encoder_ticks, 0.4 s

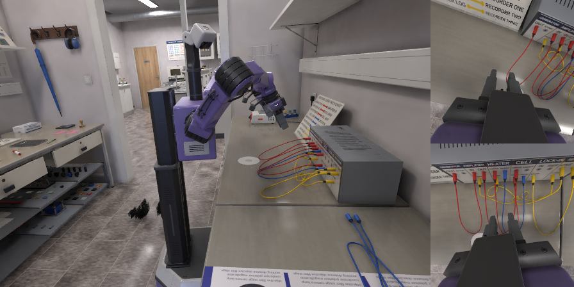R joints 151 44 58 128 -48 -85 98, 428 -130 224, 42 0 -91, 0 -100 0, 26. L joints 147 45 62 128 -49 -88 101, 427 131 223, 43 1 -90, 0 -100 -1, 26. Torso joints 626. Base. Camera 126 -1136 486, 0 95 -31, 100 -2 -6
3768,2547,2712,3501,1505,1084,3169,26,3726,2565,2754,3504,1495,1044,3193,26,626,0,0,2048

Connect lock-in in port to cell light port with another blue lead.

3752,2582,2707,3493,1487,1084,3111,26,3726,2563,2754,3503,1495,1044,3193,26,626,0,0,2048
